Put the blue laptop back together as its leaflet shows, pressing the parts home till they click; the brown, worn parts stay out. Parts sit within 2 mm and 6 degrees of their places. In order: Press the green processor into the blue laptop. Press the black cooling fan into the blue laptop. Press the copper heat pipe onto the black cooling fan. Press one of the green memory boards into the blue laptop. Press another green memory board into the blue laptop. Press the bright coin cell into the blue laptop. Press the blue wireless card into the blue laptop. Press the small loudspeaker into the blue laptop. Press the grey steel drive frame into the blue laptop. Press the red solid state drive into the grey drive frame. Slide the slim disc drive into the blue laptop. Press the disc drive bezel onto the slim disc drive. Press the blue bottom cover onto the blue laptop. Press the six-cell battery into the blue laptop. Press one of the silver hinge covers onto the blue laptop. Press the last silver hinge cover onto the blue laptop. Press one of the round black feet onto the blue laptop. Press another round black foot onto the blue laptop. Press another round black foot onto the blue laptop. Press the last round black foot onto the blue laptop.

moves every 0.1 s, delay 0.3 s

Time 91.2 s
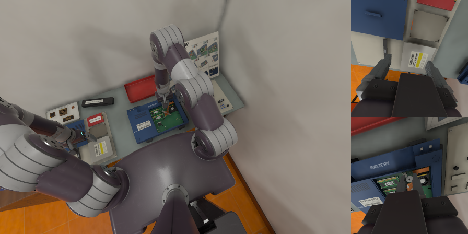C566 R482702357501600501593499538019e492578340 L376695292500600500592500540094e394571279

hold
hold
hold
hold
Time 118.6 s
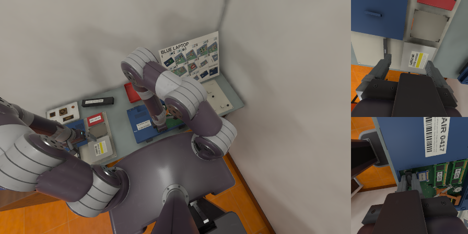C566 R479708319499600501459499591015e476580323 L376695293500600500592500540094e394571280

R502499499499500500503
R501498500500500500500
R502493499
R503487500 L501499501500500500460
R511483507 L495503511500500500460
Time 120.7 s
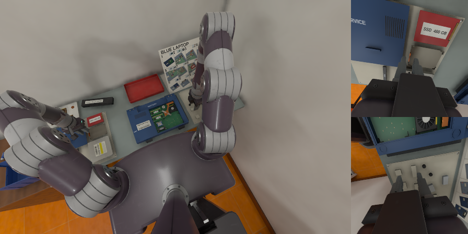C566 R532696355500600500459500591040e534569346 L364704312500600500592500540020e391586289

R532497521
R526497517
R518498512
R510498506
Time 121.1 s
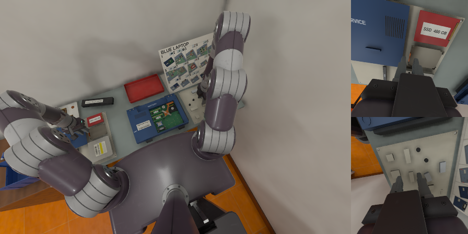C566 R546695365499600500459500591040e545570346 L364704312500600500592500540020e391586289

R504499501
hold
hold
hold
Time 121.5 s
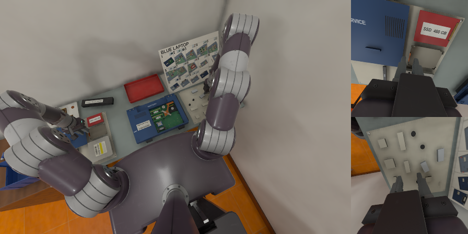C566 R552694370499600500459500591040e548571346 L364704312500600500592500540020e391586289

hold
hold
R499499499 L500498498
hold
hold
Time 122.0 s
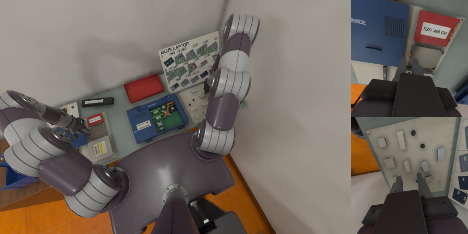C566 R552694370500600500459500591040e548571346 L364704312500600500592500540020e391586289

hold
R500500499
hold
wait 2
L502509498500499500492
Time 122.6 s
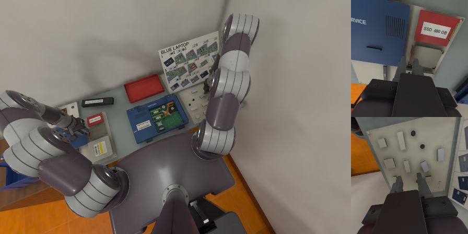C566 R552694370500600500459500591040e548571346 L364704311500600500592500540020e391586289

L503518497
R500499499 L502517497501500500500
L501512498
L501510499
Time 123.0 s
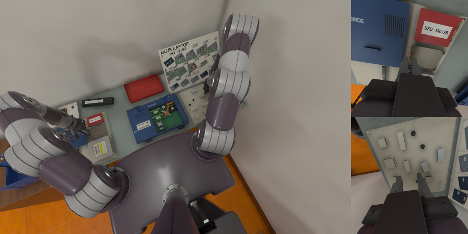C566 R552694370500600500459500591040e548571346 L365708311500600499591500541012e390589290

L501508499
L500504499
hold
hold
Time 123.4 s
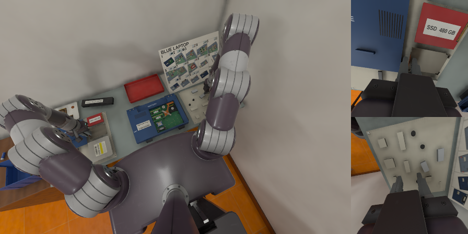C566 R552694370500600500459500591040e548571346 L365713311500600500591500540012e389593290

L500499499500500500488
hold
hold
hold
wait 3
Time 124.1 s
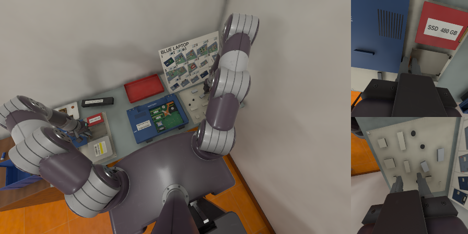C566 R552694370500600500459500591040e548571346 L365713311500600500591500540001e389594290

hold
L501483500
L504468500
L518466501
L534472503
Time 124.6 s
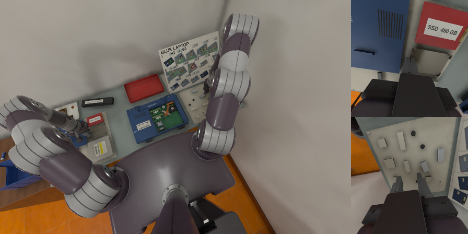C566 R552694370500600500459500591040e548571346 L365711311500600500591500540001e390591289

L545483505
L551494506
L554499506
L555499505
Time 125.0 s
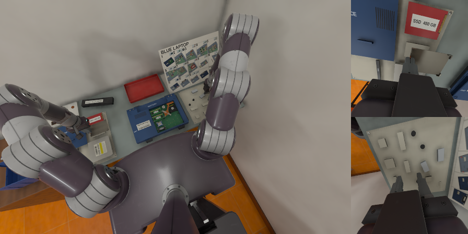C566 R552694370500600500459500591040e548571346 L377699313499600501591500540001e398579291

L555499505
L554499505
L554499506
L555499506
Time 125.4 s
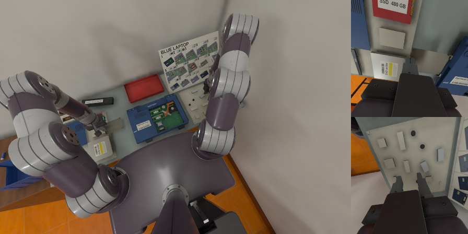C566 R552694370500600500459500591040e548571346 L401699316499600500591500541001e412575298

L555498506
L554499505
L554499506
L554499506
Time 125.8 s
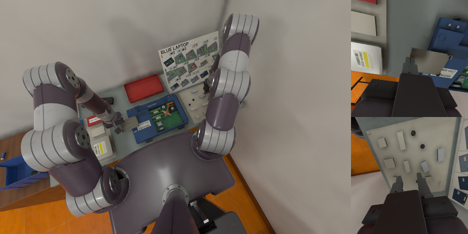C566 R552694370500600500459500591040e548571346 L424698319500600500591500540001e429573303

L554498506
L554498506
L554499506
L555499506
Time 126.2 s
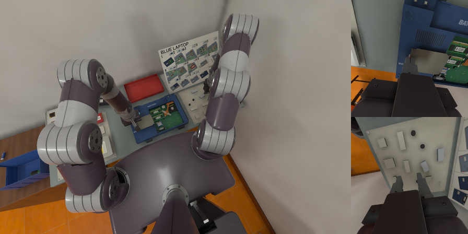C566 R552694370500600500459500591040e547571346 L447698322500600500591500540001e447573306

L555498506500500499500
L553500506
L543505505
L530509502
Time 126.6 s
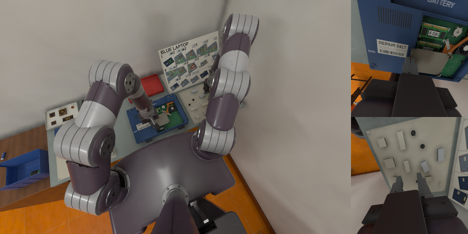C566 R552694370500600500459500591040e547571346 L470698325499600500591500540001e465574305

L516507501500500499500
hold
hold
hold
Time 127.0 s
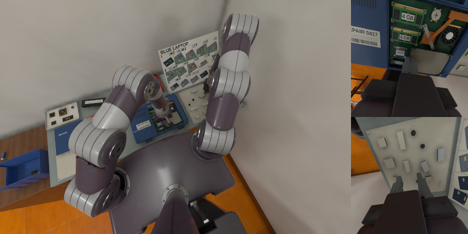C566 R551694370500600500459500591040e547571346 L484701327499600500591501541001e474579304

hold
hold
hold
hold
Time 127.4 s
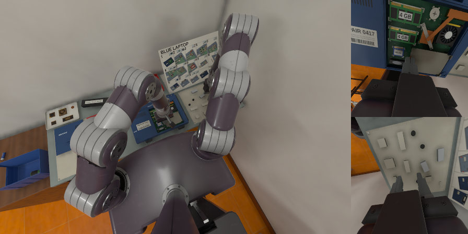C566 R552694370500600500459500591040e547571346 L484701327500600500591500540001e474579304

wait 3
L501505498
L502511497499500499500
L501512497
L500509499
L500505499
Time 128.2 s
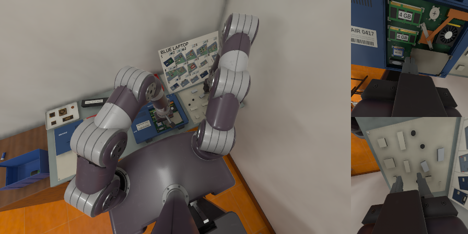C566 R552694370500600500459500591040e547571346 L485703327500600500591500540001e475581305

hold
hold
hold
L499499499500500500511
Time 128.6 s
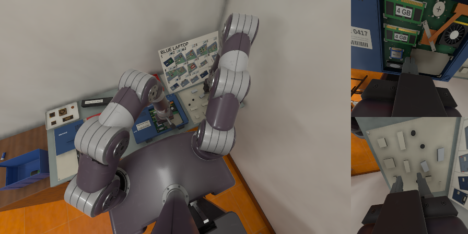C566 R552694370500600500459500591040e547571346 L485706327501600499592500540001e475583306

hold
hold
hold
L499497498
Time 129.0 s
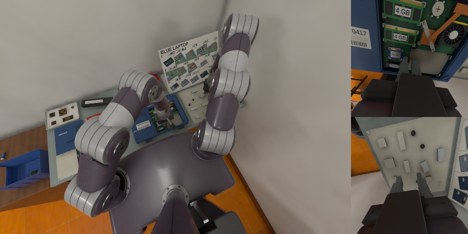C566 R551694370500600500459500591040e547571346 L485706327501600499592499540011e475583305

L499493498
L499490498
L499490499
L506493502
L518496507501500501500
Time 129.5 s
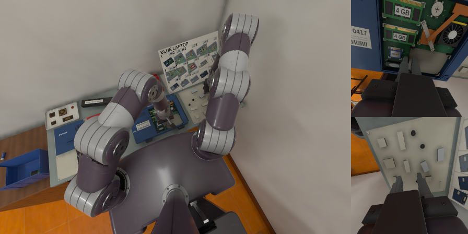C566 R551694370500600500459500591040e547571346 L485704327501600499591499540012e474581305

L525500510501500501488
L526503510
L519507508501500500500
L509511503
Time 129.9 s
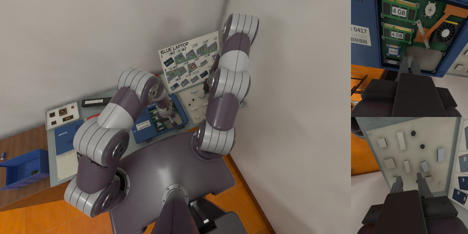C566 R552694370500600500459500591040e547571346 L490702329500600500591500540009e479582304

L501513499
L499512499
L499510499
L499513499
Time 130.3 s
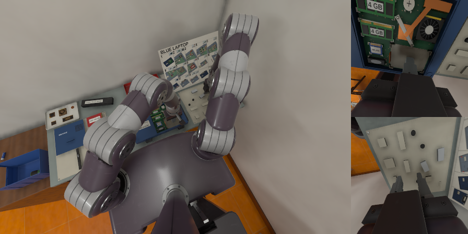C566 R551694370500600500459500591040e547571346 L497706332499600500591500541000e482587304

L499515499
hold
hold
hold
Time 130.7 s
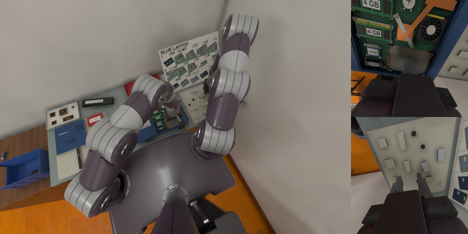C566 R552694371500600500459500591040e547571348 L497708334500600501591500540000e482589306

hold
L499505499
L498495499500501500500
L489484499500504500500
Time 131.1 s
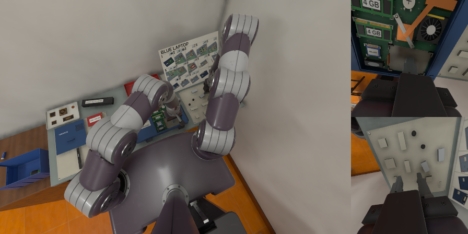C566 R552694371500600500459500591040e547571348 L497708334500600501591500540000e482589306

L476475499500508500540
L462482498500512500540
L452493499500515500540
L447499500500517500540
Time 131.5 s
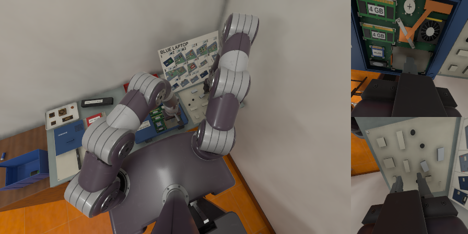C566 R551694370500600500459500591040e547570346 L491702332500600500594500535006e478582304

L447500501500518500540
L447500500500518501512
L447499500500517501500
L446499499500517501500
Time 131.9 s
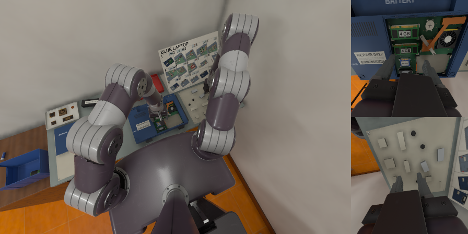C566 R552694370500600500459500591040e547571346 L471701333501600500599499510086e464579307

L446499499500517500500
L446499499500518500500
L446499500500518501500
L446499500501517501500
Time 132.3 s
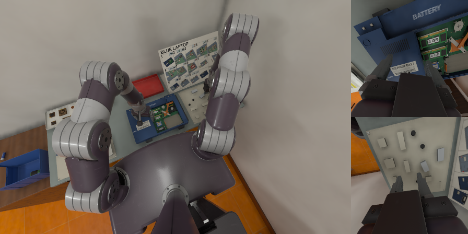C566 R552694370500600500459500591040e547571346 L448701333501600500599499484088e447578309

L447499500501517501500
L447499500500517501500
L446499499500518501500
L446499500500518501500
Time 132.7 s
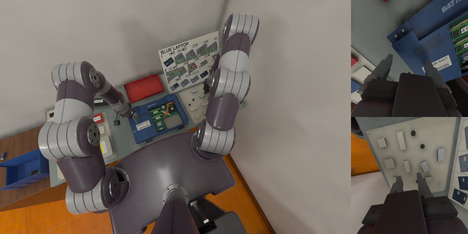C566 R552694370500600500459500591040e548571346 L425701333501600501591499459088e430578308

L446499500500517501500
L446500500501517501500
L446500500501518501500
L447499499500517501500
